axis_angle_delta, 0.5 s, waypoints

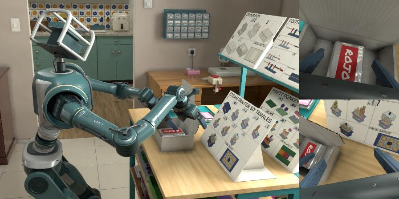R 592 -218 188, 53 34 -78, 55 -84 0, 110. L 559 2 97, 66 0 -75, -1 -100 0, 110. Base. Camera 102 -1528 739, 20 93 -31, 98 -21 2

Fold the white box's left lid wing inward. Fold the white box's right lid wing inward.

right position: 2.7 1.4 2.6; rotation: 0.09 -0.06 0.99 30.0
left position: -1.8 7.3 10.2; rotation: 0.04 0.07 -1.00 30.6
base: 0.0 0.0 0.0
